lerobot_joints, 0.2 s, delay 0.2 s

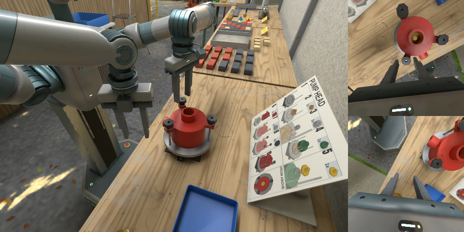R joints 140 35 -126 122 -57 70 129, 471 -180 191, 0 0 -100, 88 48 0, 52. L joints 106 25 -84 110 108 -97 -110, 511 64 190, 0 1 -100, -28 -96 -1, 52. Torso joints 630. Base. Camera 753 -444 586, -36 65 -67, 88 47 -2
{"right_j1.pos": 140.0, "right_j2.pos": 35.4, "right_j3.pos": -126.0, "right_j4.pos": 122.3, "right_j5.pos": -56.7, "right_j6.pos": 69.6, "right_j7.pos": 128.9, "right_grip.pos": 41, "left_j1.pos": 106.2, "left_j2.pos": 25.3, "left_j3.pos": -84.1, "left_j4.pos": 110.0, "left_j5.pos": 108.0, "left_j6.pos": -97.0, "left_j7.pos": -110.0, "left_grip.pos": 41, "t1.pos": 630.3, "forward.pos": 0.0, "left.pos": 0.0, "turn_left.pos": 0.0}

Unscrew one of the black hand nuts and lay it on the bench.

{"right_j1.pos": 140.0, "right_j2.pos": 35.4, "right_j3.pos": -126.0, "right_j4.pos": 122.4, "right_j5.pos": -56.7, "right_j6.pos": 69.6, "right_j7.pos": 128.9, "right_grip.pos": 41, "left_j1.pos": 104.3, "left_j2.pos": 25.6, "left_j3.pos": -84.9, "left_j4.pos": 111.5, "left_j5.pos": 105.9, "left_j6.pos": -95.7, "left_j7.pos": -109.3, "left_grip.pos": 41, "t1.pos": 630.4, "forward.pos": 0.0, "left.pos": 0.1, "turn_left.pos": 0.0}
